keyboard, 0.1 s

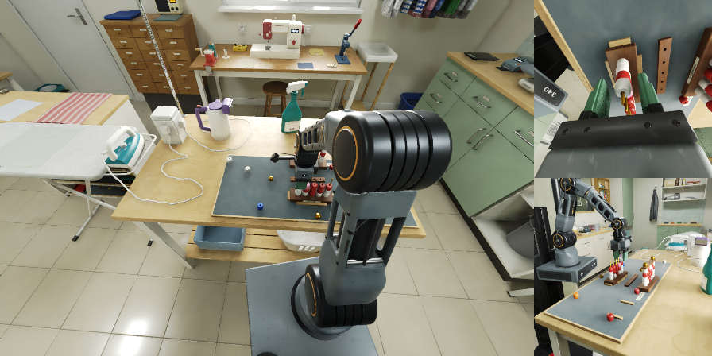R 124 555 442, 0 100 0, 6 0 100, 44. Base. Camera 672, 0 77 63, 100 0 0

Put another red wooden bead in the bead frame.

> d2 r17 w1
